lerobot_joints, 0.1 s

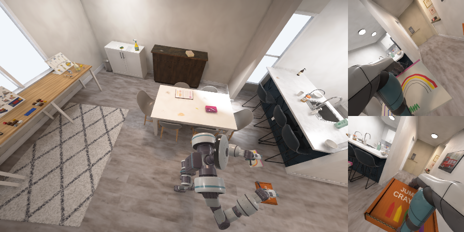R joints 35 27 -21 115 13 -75 38, 737 -175 284, 32 13 -94, 95 -9 31, 119, tips 22 -21 148, 30 136 149, 6 135 153. L joints 36 20 -24 114 -4 -84 30, 738 171 281, 31 14 -94, -94 -8 -33, 119, tips 22 26 145, 31 -138 149, 7 -138 153. Torso joints 555. Base. Camera -350 -316 1660, 4 61 -79, 100 4 8
{"right_j1.pos": 35.0, "right_j2.pos": 26.6, "right_j3.pos": -21.0, "right_j4.pos": 114.5, "right_j5.pos": 12.6, "right_j6.pos": -74.7, "right_j7.pos": 37.6, "right_grip.pos": 100, "right_thumb_x.pos": 21.8, "right_thumb_y.pos": -20.6, "right_thumb_z.pos": 148.0, "right_index_x.pos": 29.8, "right_index_y.pos": 136.1, "right_index_z.pos": 149.3, "right_middle_x.pos": 6.1, "right_middle_y.pos": 135.0, "right_middle_z.pos": 153.2, "left_j1.pos": 36.4, "left_j2.pos": 19.7, "left_j3.pos": -23.7, "left_j4.pos": 113.8, "left_j5.pos": -4.1, "left_j6.pos": -83.7, "left_j7.pos": 29.6, "left_grip.pos": 100, "left_thumb_x.pos": 21.7, "left_thumb_y.pos": 26.0, "left_thumb_z.pos": 144.7, "left_index_x.pos": 30.7, "left_index_y.pos": -138.2, "left_index_z.pos": 148.8, "left_middle_x.pos": 6.6, "left_middle_y.pos": -138.2, "left_middle_z.pos": 152.5, "t1.pos": 554.8, "forward.pos": 0.0, "left.pos": 0.0, "turn_left.pos": 0.0}

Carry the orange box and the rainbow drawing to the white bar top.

{"right_j1.pos": 34.9, "right_j2.pos": 26.7, "right_j3.pos": -21.0, "right_j4.pos": 114.9, "right_j5.pos": 12.6, "right_j6.pos": -74.8, "right_j7.pos": 37.7, "right_grip.pos": 100, "right_thumb_x.pos": 19.9, "right_thumb_y.pos": -10.1, "right_thumb_z.pos": 150.0, "right_index_x.pos": 29.5, "right_index_y.pos": 123.3, "right_index_z.pos": 153.3, "right_middle_x.pos": 6.2, "right_middle_y.pos": 122.9, "right_middle_z.pos": 155.3, "left_j1.pos": 36.3, "left_j2.pos": 19.7, "left_j3.pos": -23.7, "left_j4.pos": 114.2, "left_j5.pos": -4.2, "left_j6.pos": -83.8, "left_j7.pos": 29.7, "left_grip.pos": 100, "left_thumb_x.pos": 17.9, "left_thumb_y.pos": 17.2, "left_thumb_z.pos": 146.7, "left_index_x.pos": 30.3, "left_index_y.pos": -122.6, "left_index_z.pos": 153.4, "left_middle_x.pos": 6.4, "left_middle_y.pos": -124.4, "left_middle_z.pos": 154.3, "t1.pos": 554.9, "forward.pos": 35.4, "left.pos": -1.7, "turn_left.pos": 0.2}
